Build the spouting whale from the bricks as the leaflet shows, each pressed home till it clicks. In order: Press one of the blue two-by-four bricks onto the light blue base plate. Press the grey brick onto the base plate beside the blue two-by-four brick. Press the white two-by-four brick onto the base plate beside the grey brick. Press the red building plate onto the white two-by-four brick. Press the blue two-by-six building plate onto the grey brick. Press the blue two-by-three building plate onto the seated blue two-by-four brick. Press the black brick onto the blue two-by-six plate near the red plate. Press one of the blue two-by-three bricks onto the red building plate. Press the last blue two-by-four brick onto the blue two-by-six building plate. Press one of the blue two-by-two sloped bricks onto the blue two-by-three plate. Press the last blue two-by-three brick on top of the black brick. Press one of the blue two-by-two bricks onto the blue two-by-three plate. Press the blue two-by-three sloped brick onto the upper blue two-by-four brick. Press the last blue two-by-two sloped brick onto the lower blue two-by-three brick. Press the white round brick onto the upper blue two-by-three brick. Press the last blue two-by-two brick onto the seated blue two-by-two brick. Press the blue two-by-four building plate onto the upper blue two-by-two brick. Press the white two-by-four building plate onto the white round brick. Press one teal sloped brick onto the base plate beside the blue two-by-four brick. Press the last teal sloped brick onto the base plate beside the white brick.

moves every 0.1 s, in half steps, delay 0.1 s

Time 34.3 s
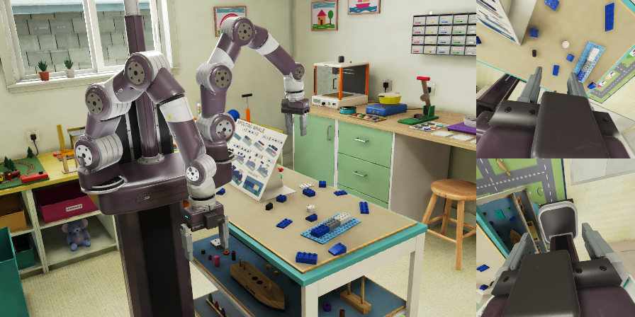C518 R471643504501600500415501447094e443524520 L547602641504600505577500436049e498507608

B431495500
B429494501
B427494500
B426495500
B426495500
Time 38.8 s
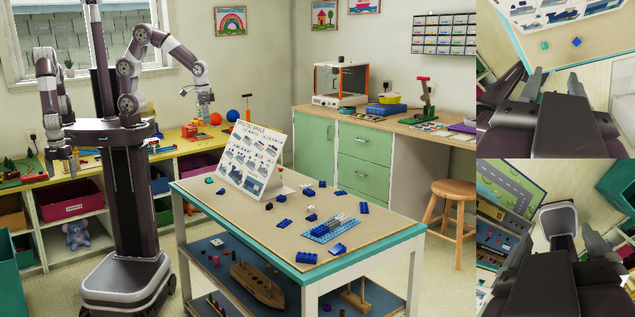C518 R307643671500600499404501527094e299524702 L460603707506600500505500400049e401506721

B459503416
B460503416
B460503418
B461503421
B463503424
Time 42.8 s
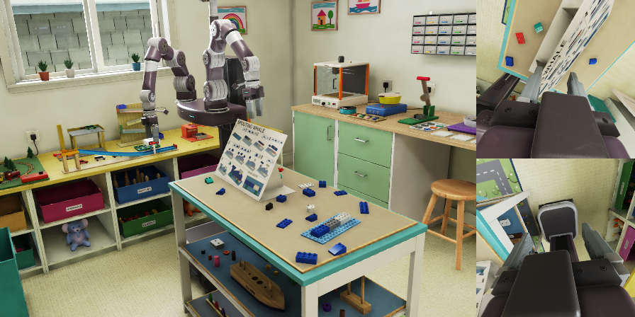C518 R385643800500600499448500585094e400524829 L522603724504600496436500423049e487506774

B449505500
B455504500
B462504500
B469503500
B477502500
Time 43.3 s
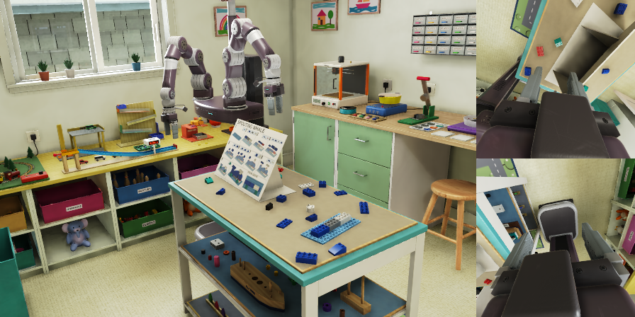C518 R406643810499600499448500585094e421524839 L543603734504600496436500423049e508506784

B485501500
B493501500
hold
hold
hold
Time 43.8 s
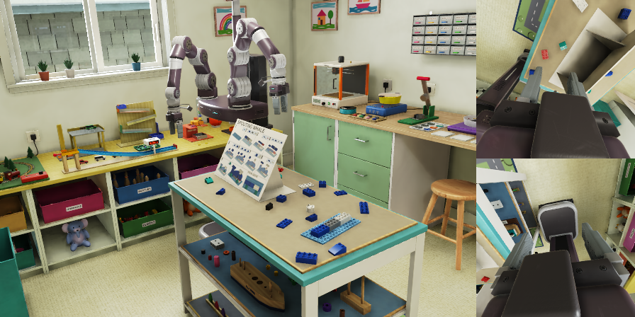C518 R409643812500600499448500585094e424524841 L546603735505600496436500423049e512506786

hold
hold
L500512506
L497532511500498500500
L495560518501494502500
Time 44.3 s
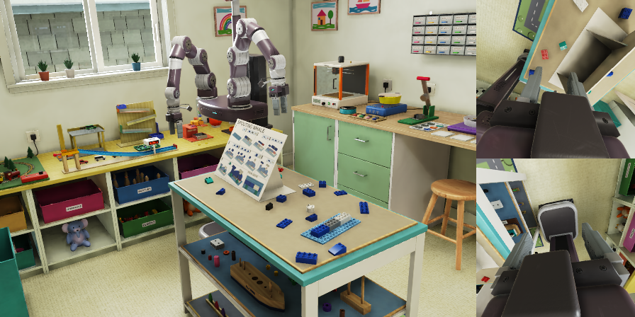C518 R409643812500600499448500585094e424524841 L546606736505600496437500422049e512507785

L494580522501490502500
L493592527501488502500
L493596529501488502500
L491596529501488502500
L491596527502488501500
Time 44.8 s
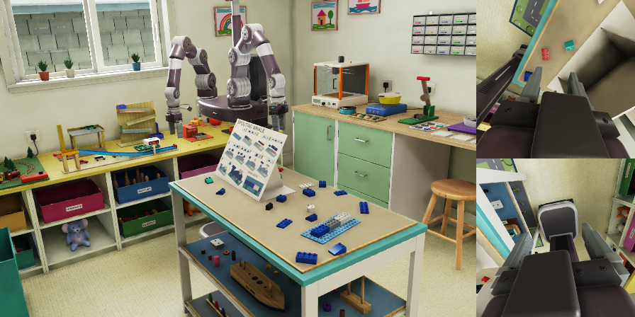C518 R409643812500600499448500585094e424524841 L544631743502600498445500416049e520515775

L491596527503488503500
L493596527501488504500
L493596529501488502500
L493596527500488500500
L492594525500488500500
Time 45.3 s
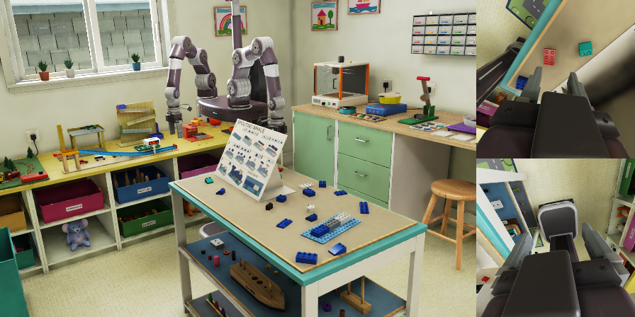C518 R409643812500600499448500585094e424524841 L542657750500600500455500411049e531532764

L494588522500490500500
Re499500498 L496568516498492501500e512564492
Re499500496 L496544509e498546509
L498518507
hold
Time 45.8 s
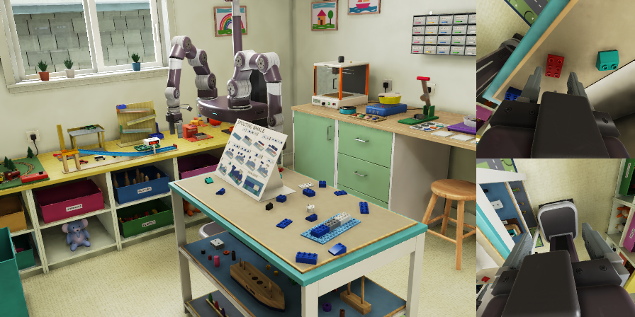C518 R409643812500600499448500585094e424523841 L541673753500600500460500408049e534546761

hold
hold
hold
hold
hold
L499494502
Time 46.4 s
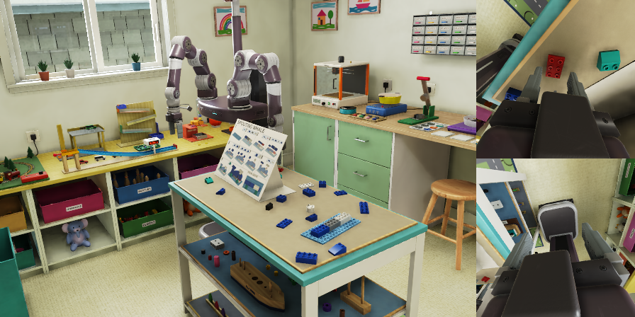C518 R409643812500600499448500585094e424524840 L541673753500600500460500408049e534546762

hold
hold
L499498502
hold
L501498502
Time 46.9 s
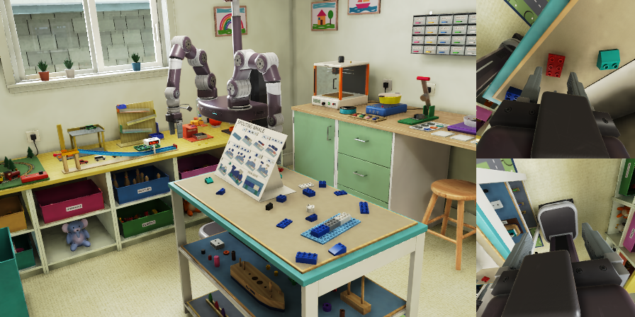C518 R409643812500600499448500585094e424524840 L541672753499600500460500408049e533546763

L505498505
L510496506e514498496
Re502500499 L507496504
hold
hold
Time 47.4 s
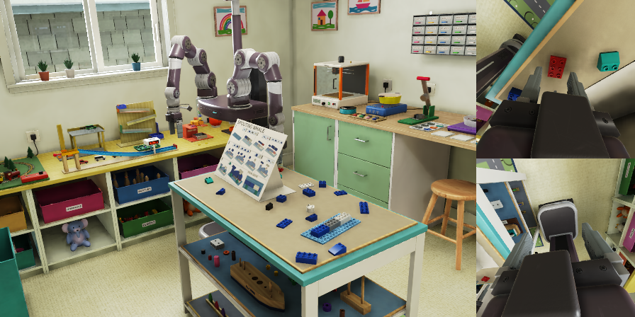C518 R410643812500600499448500585094e424524840 L542672754499600500460500408049e535546763

hold
L502512499499500498500
L501524498
L501528498
L500524500
